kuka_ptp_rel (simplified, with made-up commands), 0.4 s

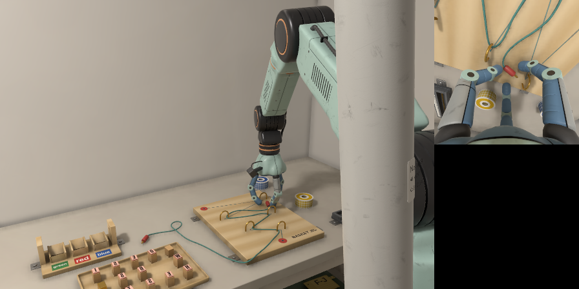R joints 33 52 81 4 45 -12, 456 -325 36, -6 2 -100, 91 -41 -7, 38, tips 0 -17 147, 27 16 147, -27 16 147. Torso joints 285. Base. Camera -174 483 548, 69 -65 -31, -69 -72 -2

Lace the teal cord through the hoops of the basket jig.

PTP_REL {A1 0.09, A2 -0.57, A3 1.51, A4 0.50, A5 -0.92, A6 4.24}
GRIP(38.1)
